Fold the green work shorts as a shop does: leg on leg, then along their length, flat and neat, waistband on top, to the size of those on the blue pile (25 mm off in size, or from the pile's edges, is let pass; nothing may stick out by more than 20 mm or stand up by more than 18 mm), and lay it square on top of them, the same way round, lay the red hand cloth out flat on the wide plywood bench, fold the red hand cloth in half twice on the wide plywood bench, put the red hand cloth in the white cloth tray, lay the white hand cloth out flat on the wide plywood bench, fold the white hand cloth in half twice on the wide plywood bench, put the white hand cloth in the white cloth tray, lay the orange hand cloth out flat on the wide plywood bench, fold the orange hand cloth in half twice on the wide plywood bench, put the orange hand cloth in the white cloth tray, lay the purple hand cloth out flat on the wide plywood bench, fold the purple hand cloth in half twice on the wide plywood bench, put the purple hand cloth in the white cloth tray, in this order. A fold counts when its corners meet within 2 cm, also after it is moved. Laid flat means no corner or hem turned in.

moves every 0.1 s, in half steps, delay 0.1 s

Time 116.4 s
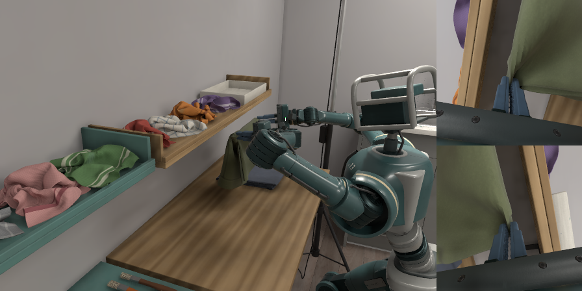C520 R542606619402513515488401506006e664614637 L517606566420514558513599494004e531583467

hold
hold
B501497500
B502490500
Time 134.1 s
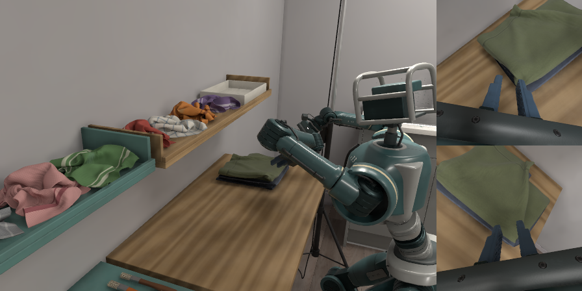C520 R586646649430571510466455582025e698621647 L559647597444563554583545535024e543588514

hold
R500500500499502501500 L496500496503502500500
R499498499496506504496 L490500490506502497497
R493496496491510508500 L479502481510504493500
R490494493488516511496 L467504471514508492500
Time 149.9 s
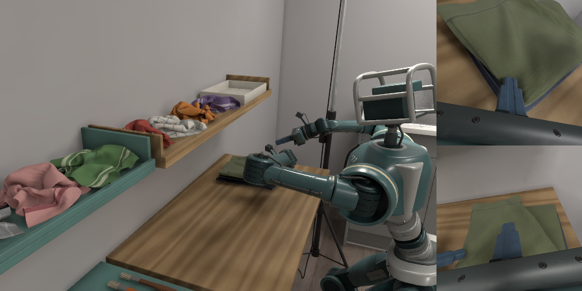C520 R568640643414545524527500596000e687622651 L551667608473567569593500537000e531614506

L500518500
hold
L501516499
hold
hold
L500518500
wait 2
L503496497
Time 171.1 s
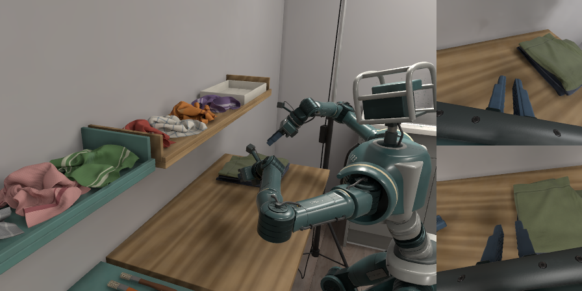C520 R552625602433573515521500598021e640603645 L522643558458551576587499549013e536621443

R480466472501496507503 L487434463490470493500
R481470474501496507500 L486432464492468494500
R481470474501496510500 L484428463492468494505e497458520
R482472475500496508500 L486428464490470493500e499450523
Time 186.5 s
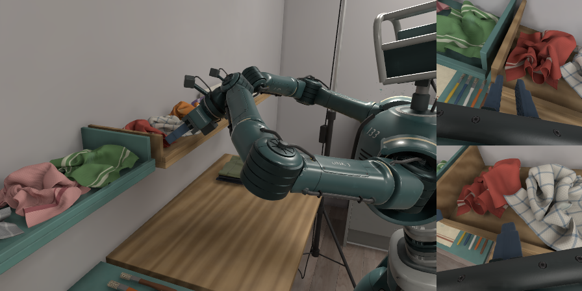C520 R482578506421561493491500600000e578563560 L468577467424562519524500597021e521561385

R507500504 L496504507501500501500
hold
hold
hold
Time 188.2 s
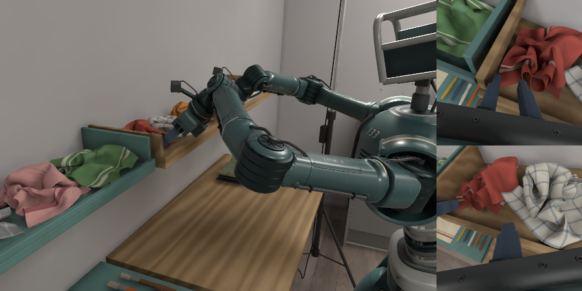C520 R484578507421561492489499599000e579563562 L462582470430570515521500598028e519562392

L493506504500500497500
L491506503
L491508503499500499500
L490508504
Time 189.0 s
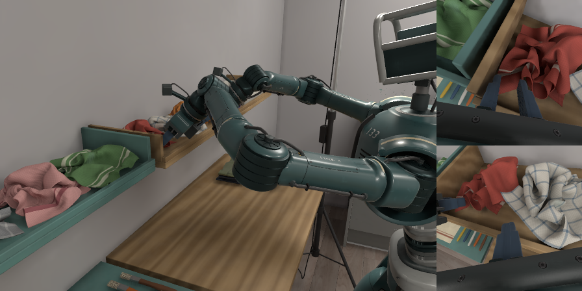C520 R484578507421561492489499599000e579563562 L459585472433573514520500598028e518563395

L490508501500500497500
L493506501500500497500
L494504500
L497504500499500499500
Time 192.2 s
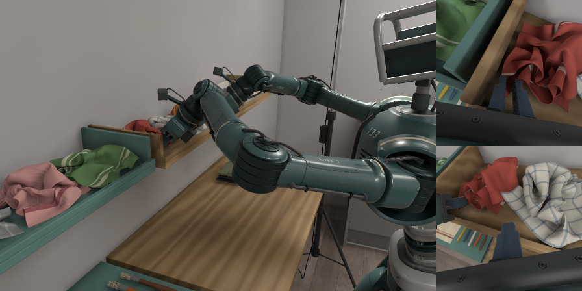C520 R484578507421561492489499599000e579563562 L457588472434573514521500598012e517564396

hold
L500512500497500497497
hold
L499514501
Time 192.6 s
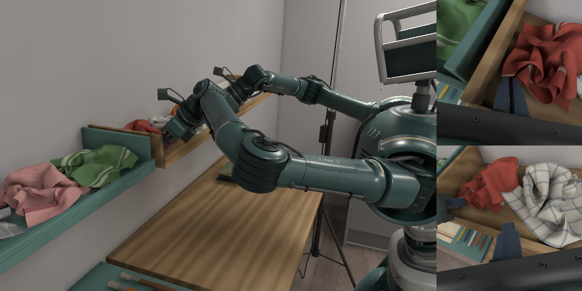C520 R484578507421561492489499599000e579563562 L457588472434574514520500598004e517564396

hold
L499512501
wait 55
L499506501
L500512500
L500512500501500499495
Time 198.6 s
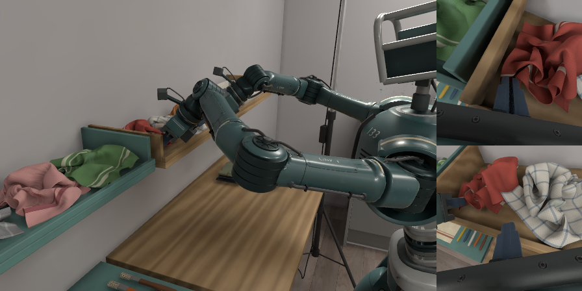C520 R484578507421561492489499599000e579563562 L457588472434574513520500598003e517564396

hold
hold
L499512499497500497500
hold
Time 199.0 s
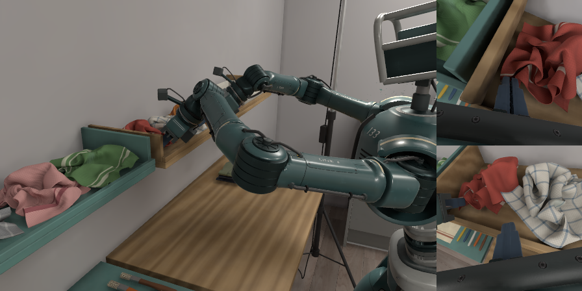C520 R484578507421561492489499599000e579563562 L457588472434573514520500598002e517564396

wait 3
L500510500
R497500500500500500510 L500504500499500499500
R497500500500500500509 L503496500499502499500
R500500500500500500511 L507486499500504500500
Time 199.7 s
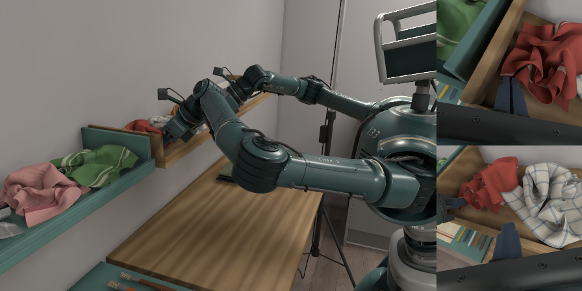C520 R484578507421561492490499599002e579563562 L457588472434574514521500598002e517564396

R500500500499500499500 L511476498501508501500
R500500500500500497511 L517470495500510503500
R496500496500502494500 L527468488501514504500
R492500494500504492505 L537468481503518506500
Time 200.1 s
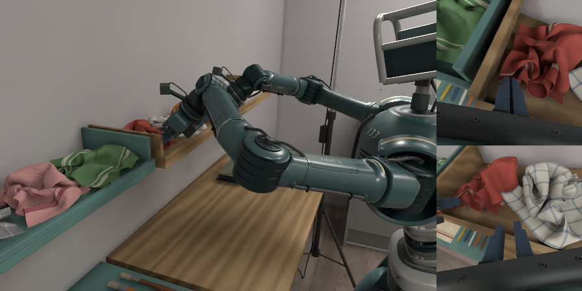C520 R484578507422562492489500599019e579563562 L459583471434573517526500597002e518563393

R489498491500504492500 L543470476503522506500
R488500490500504492503 L545472475501522504500
R483500488500504492500 L543476473503524503500
R478500485500504489500 L542480472503526503500
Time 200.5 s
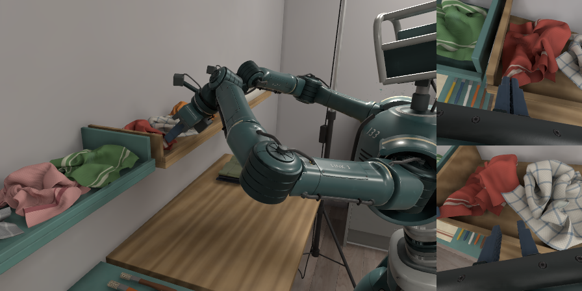C520 R482578505426567494492500600027e576561557 L468576467435570529540500592002e521562382

R474500481500506489500 L539484469503528503500
R475502479502506490503 L534488469501526501500
R481502485502504493500 L525494477501520501500
R486500491499502496500 L516496485501512501500
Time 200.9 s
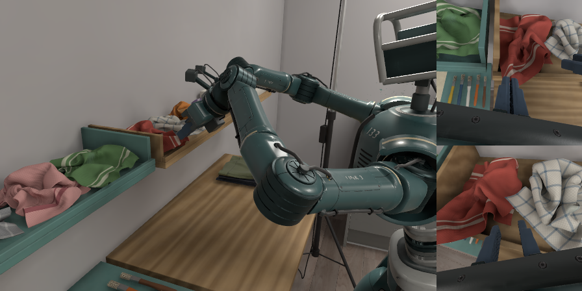C520 R476578502432573497496500600030e571559547 L477572460440568543558500582002e527565370

L509498495500506500500
R500500500500500500500
R500502500
hold
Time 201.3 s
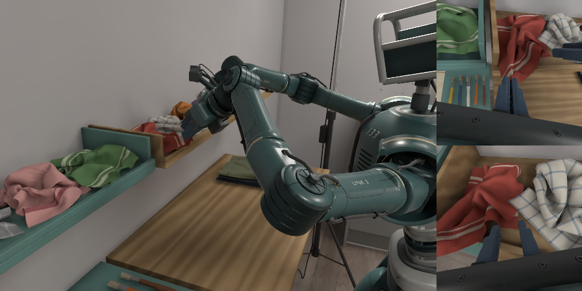C520 R475578500433574498497501600030e569558544 L479572458443568546562500578002e528566367

R500500500
hold
R500504500500502500500
R497510497500506500500
R496518496500510500500
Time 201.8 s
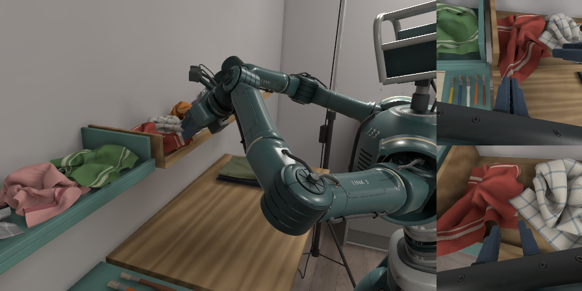C520 R475578500433574498498500600030e569558544 L479572458442568546562500578002e528566367

R495528494500516500500
R495530494501518499500
R492524497501516499500
R489518502500512500500
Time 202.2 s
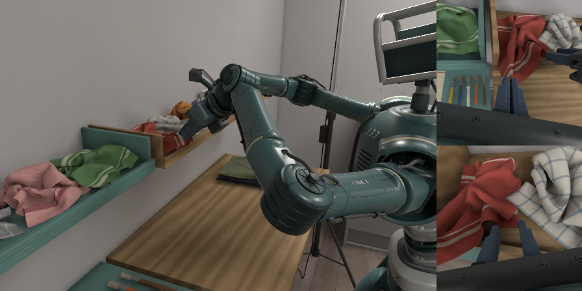C520 R473583499433574506509500600030e568559541 L479572458442568546562500578002e528566367

R486512505500508500500
R481508504 L500500500
R480504502
R481502504
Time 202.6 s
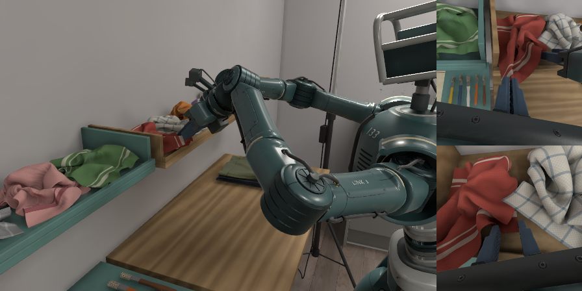C520 R470586500434575510515500599030e566561537 L479572458442568546562500578002e528566367

R489500502
R494500503
R497500500
hold
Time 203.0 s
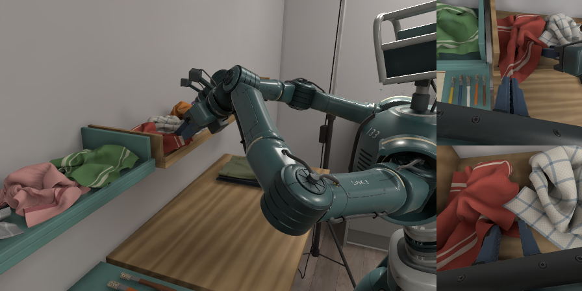C520 R467586501434575510515500599030e565561535 L479572458442568546562500578002e528566367

hold
hold
R503498500
R507494499
R513490496500498503500
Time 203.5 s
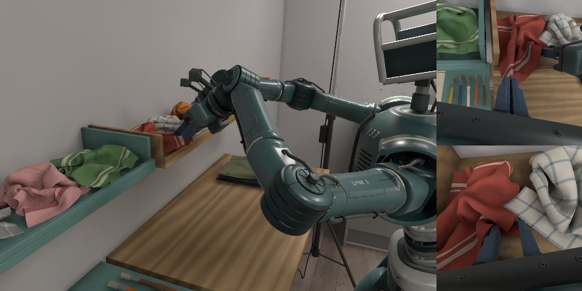C520 R467586500434575510515500599030e565561534 L479572458442568546562500578002e528566367

R520486495500498503503
R526482498500496503500
R531480498501494504506
R539478504500490508500 L506496500500502500500
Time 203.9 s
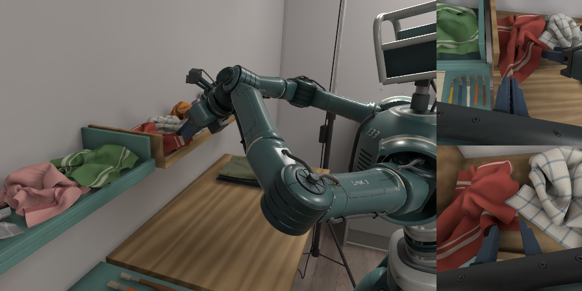C520 R472583500432573509513500599033e567559539 L479572458442568546562500578002e528566367

R545474513500486514504 L513488499
R554472526499482517500 L523480498499504501500
R564472533501482516503 L531476498
R568476538501482516500 L534474498500502500500
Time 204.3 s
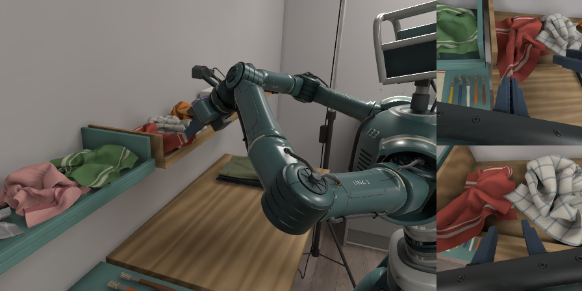C520 R482578502425566502503500600040e574559553 L482570458443567547564500577002e529565366

R567480539499482517503 L535472497500504500500e509484492
R565492538498480516500 L535474497500504500500
R565500535498478513503 L537474498500504500500
R565508532497478511500 L538474497500506500500
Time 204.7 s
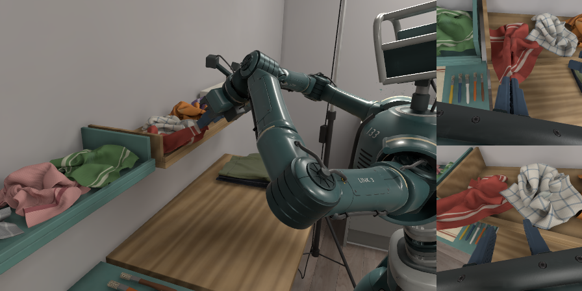C520 R497574510418556490488500599046e589562571 L490564457444567548565500576002e530562365

R565514532497478511503 L541472497500506500500
R565518532497478511500e588532550 L544472497500506500500
R565522532497478511500e598530546 L547472497500506500500
R561526530497476511500 L548476496500506500500
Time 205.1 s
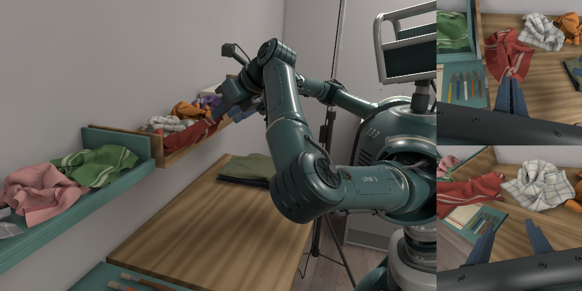C520 R512577518416548475472500596052e607570584 L499557456446567551568500573002e531560365

R554528529497476511503 L550480495499508499500
R549530526494478511500 L554482496500510500500
R545534521494478511500 L557484496500510500500
R538540520494478511500 L560488496500512500500
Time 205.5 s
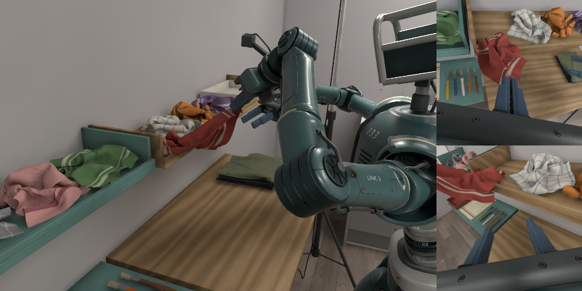C520 R525583524418540459455500589055e628577590 L510553455449567554573500569002e533557364

R532542517495480510500 L557492496499512499500e512488489
R522532512496486507500 L544496497499508499500
R512520507497490506500 L528498498500506500500
R504512504 L513498499
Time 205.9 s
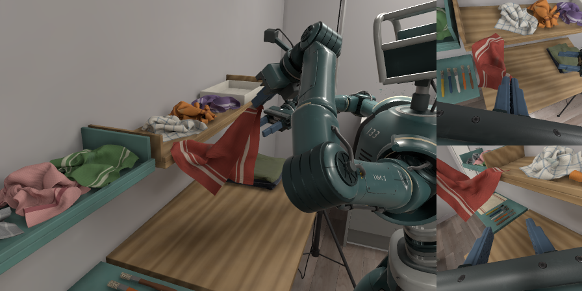C520 R532591527422532446443500582055e641582591 L522550455453567557577501563002e535555362

hold
hold
hold
hold
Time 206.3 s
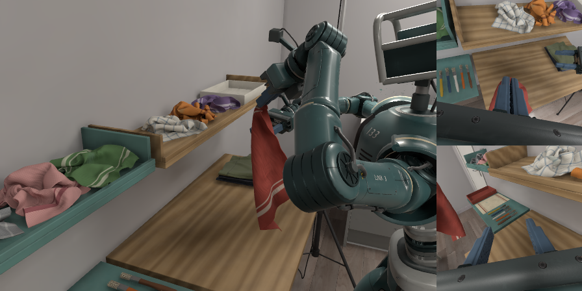C520 R532592528423530444441500581055e642583591 L524550455454567558578501562002e535555362

hold
hold
hold
hold
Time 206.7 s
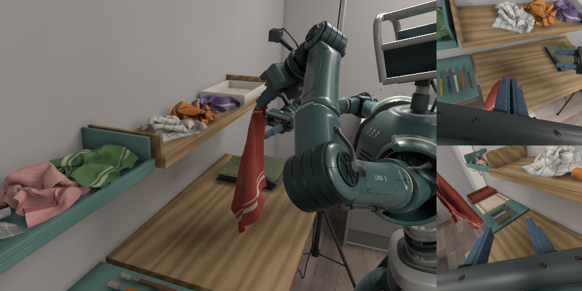C520 R532592528423530444441500581055e642583591 L524550455454567558578501562002e535555362

hold
hold
hold
hold
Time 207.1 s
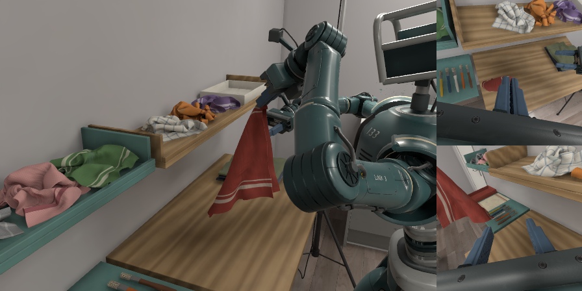C520 R532592528423530444441500581055e642583591 L524550455454567558578501562002e535555362

hold
hold
hold
hold
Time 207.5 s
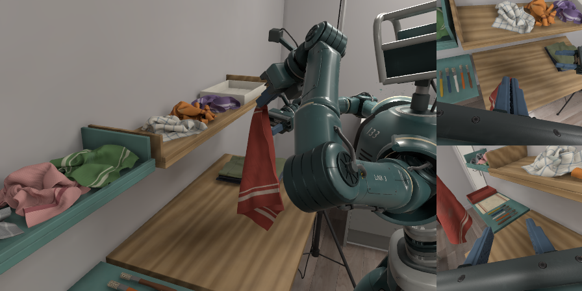C520 R532592528423530444441500581055e642583591 L524550455454567558578501562002e535555362

hold
hold
hold
hold
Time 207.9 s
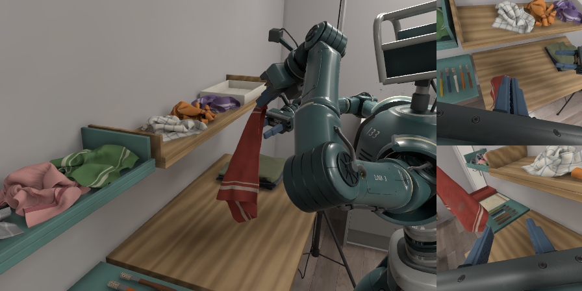C520 R532592528423530444441500581055e642583591 L524550455454567558578501562002e535555362

hold
hold
hold
hold
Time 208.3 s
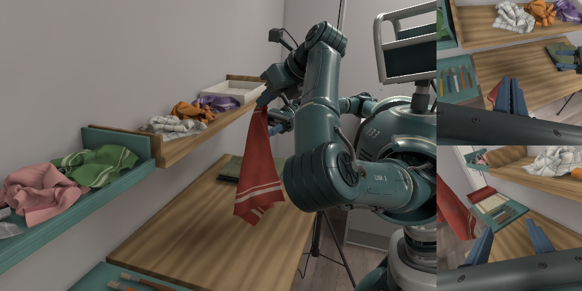C520 R532592528423530444441500581055e642583591 L524550455454567558578501562002e535555362

hold
hold
hold
hold
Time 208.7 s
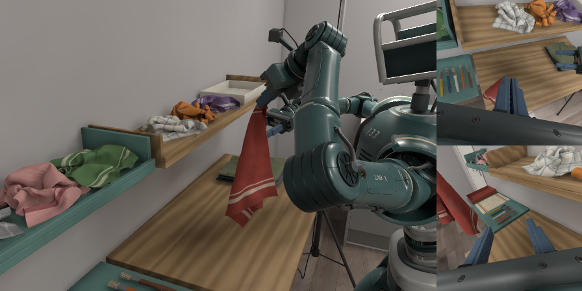C520 R532592528423530444441500581055e642583591 L524550455454567558578501562002e535555362

hold
hold
hold
hold
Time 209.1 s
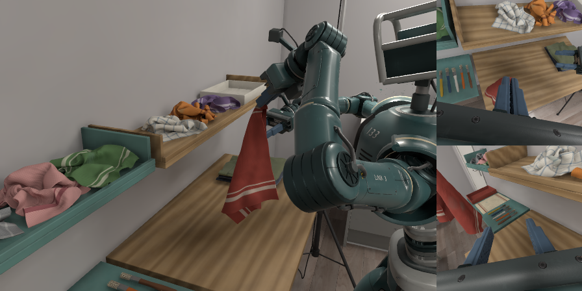C520 R532592528423530444441500581055e642583591 L524550455454567558578501562002e535555362

hold
hold
hold
hold
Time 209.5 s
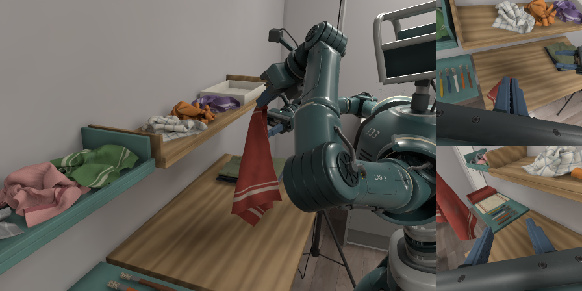C520 R532592528423530444441500581055e642583591 L524550455454567558578501562002e535555362

hold
hold
hold
hold
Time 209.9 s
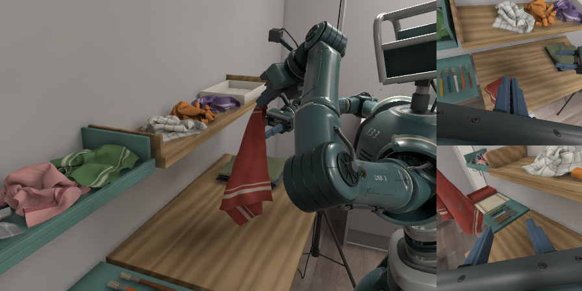C520 R532592528423530444441500581055e642583591 L524550455454567558578501562002e535555362

hold
hold
hold
hold
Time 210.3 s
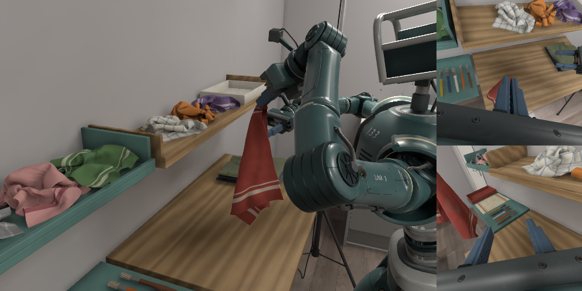C520 R532592528423530444441500581055e642583591 L524550455454567558578501562002e535555362

hold
hold
hold
hold
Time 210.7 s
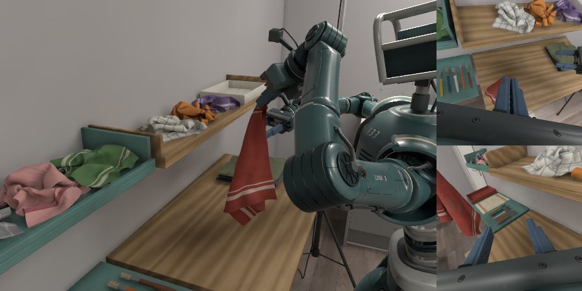C520 R532592528423530444441500581055e642583591 L524550455454567558578501562002e535555362

hold
hold
hold
hold
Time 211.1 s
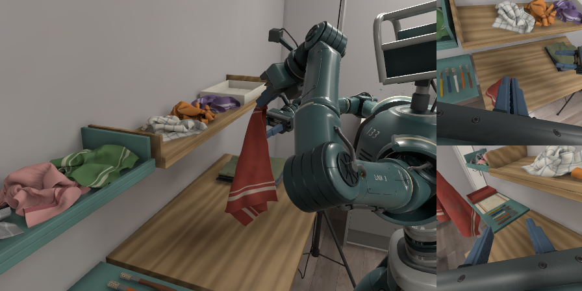C520 R532592528423530444441500581055e642583591 L524550455454567558578501562002e535555362

hold
hold
hold
hold
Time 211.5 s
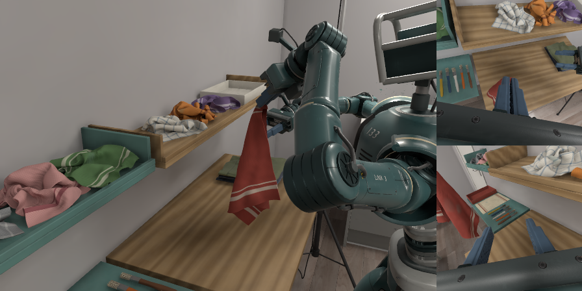C520 R532592528423530444441500581055e642583591 L524550455454567558578501562002e535555362

hold
hold
hold
hold
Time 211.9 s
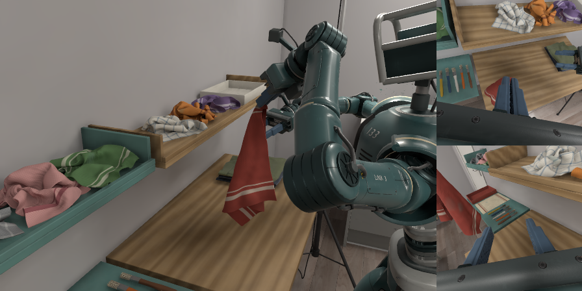C520 R532592528423530444441500581055e642583591 L524550455454567558578501562002e535555362

hold
hold
hold
hold
